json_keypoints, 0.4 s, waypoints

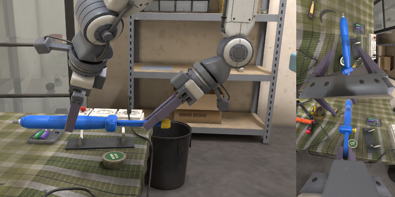R 737 -49 545, 74 5 -67, 7 -100 0, 15. L 899 -12 581, 36 -49 -79, 6 -84 54, 80. Camera 696 609 780, 6 -96 -26, -100 -7 1
{"right": {"points": [648.9, -54.6, 625.6, 736.3, -31.4, 544.8, 738.6, -65.8, 544.8]}, "left": {"points": [855.1, 46.6, 676.1, 901.6, -53.8, 608.0, 896.0, 29.7, 553.9]}}

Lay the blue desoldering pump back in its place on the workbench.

{"right": {"points": [708.3, -62.8, 610.9, 796.5, -46.9, 530.5, 797.8, -66.9, 530.5]}, "left": {"points": [824.7, 59.9, 710.6, 871.2, -40.8, 642.8, 865.6, 42.7, 588.5]}}
